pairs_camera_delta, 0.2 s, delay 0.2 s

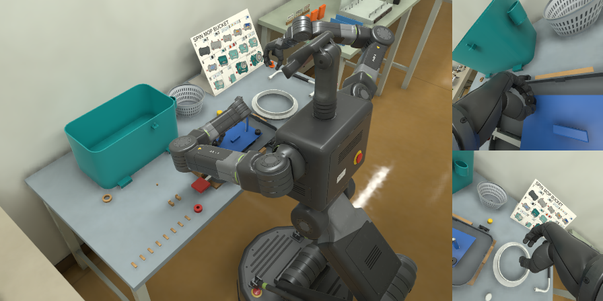R 194 -354 1574, 0 71 70, -68 -51 52, 30, tips 14 24 124, 24 70 126, 6 69 125, -10 40 66, -21 39 60. L -50 -35 1578, 0 71 71, 98 14 -13, 17, tips 15 -28 124, 24 -59 125, 6 -60 125, -9 -41 58, -21 -40 53. Base. Camera 1848, 0 -71 -71

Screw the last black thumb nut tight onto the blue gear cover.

R: position x=+0 y=+0 z=+0 grip=-1 thumb thumb_x=+0 thumb_y=+0 thumb_z=+0 index index_x=+0 index_y=+1 index_z=+0 middle middle_x=+0 middle_y=+0 middle_z=+0 little little_x=+0 little_y=+0 little_z=+0 | L: position x=+0 y=+0 z=+0 rotation rx=-0.1 ry=+19.0 rz=+19.0 grip=-15 thumb thumb_x=+3 thumb_y=-29 thumb_z=-11 index index_x=-3 index_y=+15 index_z=-6 middle middle_x=-1 middle_y=+13 middle_z=-6 ring ring_x=-1 ring_y=-1 ring_z=-2 little little_x=+0 little_y=-1 little_z=-2 | base forward=+0 left=+0 turn_left=+0.0
